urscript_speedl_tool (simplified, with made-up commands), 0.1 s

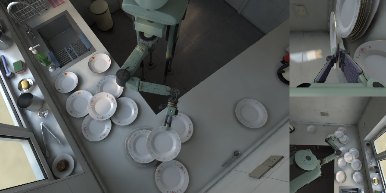R 98 1107 153, -24 35 -91, 9 94 33, 4. Base. Camera 2053, -4 95 32, 100 5 0

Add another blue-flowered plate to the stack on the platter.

speedl(in_tool([0.199, -0.012, 0.113, -0.01, 0.37, 0.10]), a=5)
rq_move(254)
set_base([0.000, 0.000, 0.00])
